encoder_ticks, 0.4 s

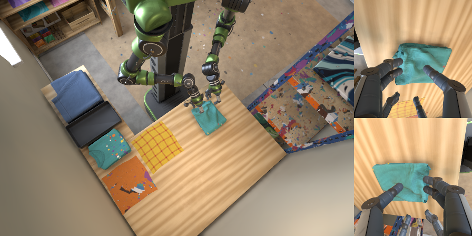R joints -52 -31 126 -44 -61 -114, 316 -56 104, 24 10 -96, -97 5 -24, 41, tips 0 -29 146, 12 29 147, -12 29 147. L joints -52 -31 126 -45 -62 -112, 317 59 103, 25 -10 -96, 97 7 24, 42, tips 0 30 145, 12 -29 147, -12 -29 147. Torso joints 705. Base. Camera 582 -506 1399, -21 22 -95, 55 83 7
1458,1698,3483,1551,1350,753,41,0,-29,146,12,29,147,-12,29,147,1458,1695,3482,1538,1345,772,42,0,30,145,12,-29,147,-12,-29,147,705,0,0,2048

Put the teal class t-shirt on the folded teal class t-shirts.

1669,1874,3397,1770,1302,486,41,0,-30,146,12,29,147,-12,29,147,1672,1864,3405,1766,1303,494,42,0,30,145,12,-29,147,-12,-29,147,705,0,0,2048
